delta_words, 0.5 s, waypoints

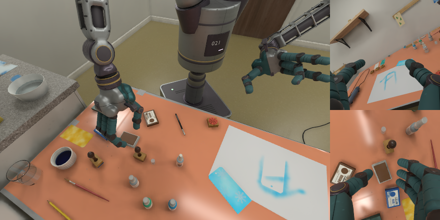R -184 590 363, 8 97 -24, -65 -13 -75, 74, tips 0 -53 232, 37 50 235, 0 50 235, -37 50 235. L 423 434 482, -38 -5 -92, -77 56 29, 128, tips 0 80 232, 37 -164 207, 0 -76 235, -37 -164 207. Camera 685, -2 77 63, 100 2 0

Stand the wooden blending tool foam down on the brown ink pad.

R right 30 up 49 near 31 tipnear 18 cw 27 tipright 13 close 1t500500500i500501500m500500500r500501500 L right 0 tipaway 0 open 1t500500500i500500501m500500500r500500500
